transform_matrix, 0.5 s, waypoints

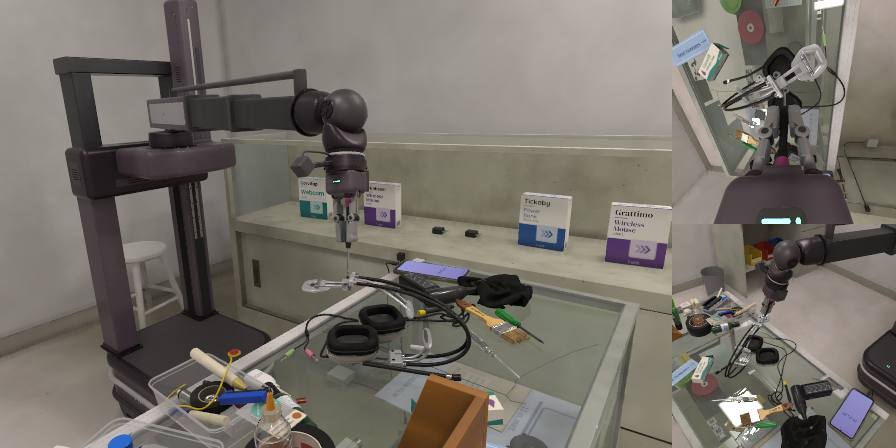R 1018 -306 193, 17 -24 -96, -98 3 -18, 10. Camera 1438 -846 396, -61 75 -26, 78 63 -3
matrix: -0.072 -0.983 0.170 1.018 -0.971 0.030 -0.237 -0.306 0.228 -0.182 -0.957 0.193; gripper: 0.010

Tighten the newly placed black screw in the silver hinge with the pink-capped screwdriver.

matrix: 0.771 -0.614 0.171 1.021 -0.573 -0.785 -0.235 -0.303 0.278 0.083 -0.957 0.193; gripper: 0.000
